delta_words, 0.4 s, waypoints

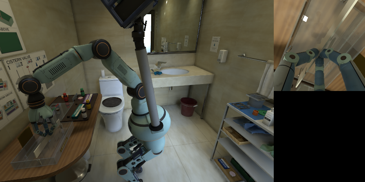R -447 439 496, 2 100 -5, -99 2 -13, 0, tips 0 -10 146, 6 4 146, -6 4 146. Base. Camera 516, -1 41 91, 100 2 0

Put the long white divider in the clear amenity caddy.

R down 9 away 2 tipaway 2 open 5t500515492i486486489m514487489
